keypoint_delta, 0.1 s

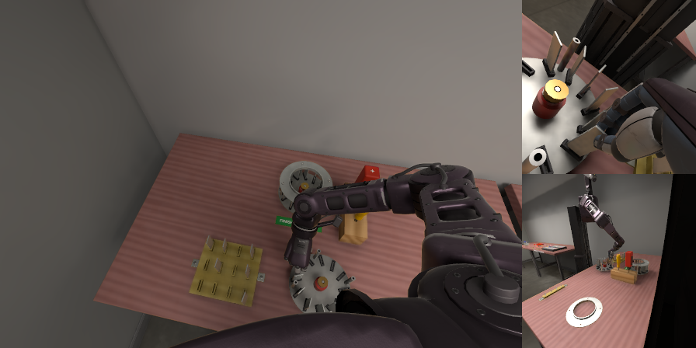R 111 705 166, 5 100 -3, -29 -1 -96, 0, tips 13 34 104, 20 45 105, 6 44 105, -9 35 47, -18 35 43. Base. Head -14 56. Camera 796, 0 83 55, 100 0 0

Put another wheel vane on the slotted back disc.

R512502504485501497486500497t502513495i499494498m499494497r500500500l501499501 B500500500
